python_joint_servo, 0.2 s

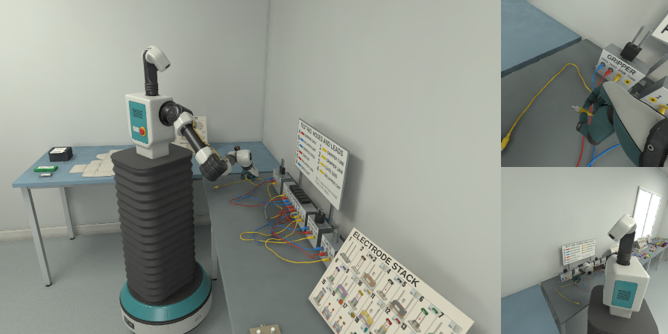R joints -28 58 125 39 -48 59, 356 -327 86, -1 43 -90, 95 -28 -15, 0, tips 19 36 105, 19 55 107, 6 46 62, -10 43 56, -22 42 51. Torso joints 419. Base. Camera -987 -1387 846, 74 56 -37, 62 -78 4
arm.servo_j([-0.493, 1.010, 2.175, 0.681, -0.835, 1.035])
arm.gripper.move(0.000)
arm.move_thumb(0.019, 0.036, 0.105)
arm.move_index(0.019, 0.055, 0.107)
arm.move_middle(0.006, 0.046, 0.062)
arm.move_ring(-0.010, 0.043, 0.056)
arm.move_little(-0.022, 0.042, 0.051)
torso.move(0.419)
base.move(0.000, 0.000, 0.000)

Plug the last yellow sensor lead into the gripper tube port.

arm.servo_j([-0.415, 0.851, 2.165, 0.456, -1.055, 1.331])
arm.move_thumb(0.021, 0.055, 0.093)
arm.move_index(0.023, 0.036, 0.093)
arm.move_ring(-0.010, 0.042, 0.055)
arm.move_little(-0.022, 0.042, 0.050)
